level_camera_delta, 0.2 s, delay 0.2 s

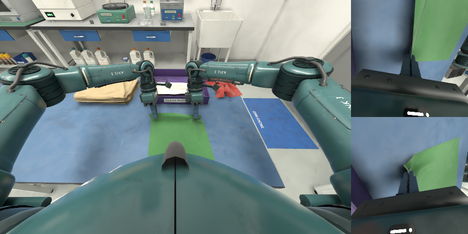R 97 434 354, 9 91 -39, 0 -40 -92, 3. L -95 434 352, 13 91 -39, 0 -40 -92, 2. Base. Head 0 52. Camera 468, 0 78 62, 100 0 0

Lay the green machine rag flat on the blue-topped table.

R500512502506500500498 L500512503507500500498 B500500500 E499500
